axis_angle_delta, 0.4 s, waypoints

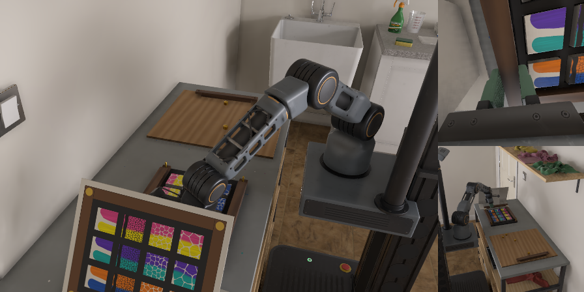R 426 469 62, 20 0 -98, 2 -100 0, 25. Base. Camera 221 1071 737, 19 -82 -54, -97 -25 4

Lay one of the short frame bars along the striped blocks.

position: 0.0 0.0 -0.5; rotation: 0.26 -0.67 -0.70 0.7; gripper: 0.0
base: 0.0 0.0 0.0
